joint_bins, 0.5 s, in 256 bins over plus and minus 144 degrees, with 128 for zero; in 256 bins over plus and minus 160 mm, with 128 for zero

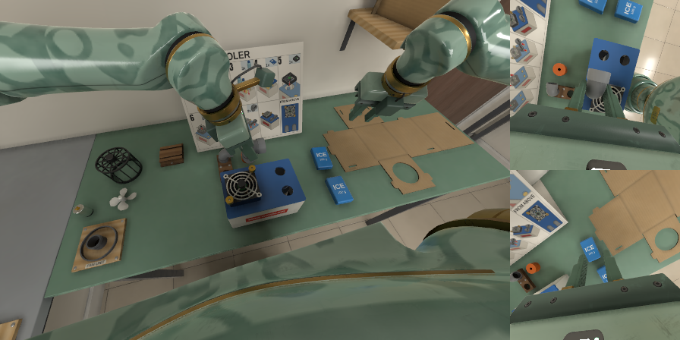R joints 116 85 -100 134 -136 106 38, 405 -381 214, 31 -12 -94, -39 -92 -1, 30. L joints 110 13 -96 108 -103 76 -19, 386 -77 209, -2 -33 -94, -100 4 0, 31. Torso joints 298. Base. Camera 148 -20 518, 50 -14 -85, -28 -96 0

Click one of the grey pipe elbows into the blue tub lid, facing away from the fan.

128 128 128 128 128 128 128 69 125 114 126 128 120 125 144 0 128 128 128 128
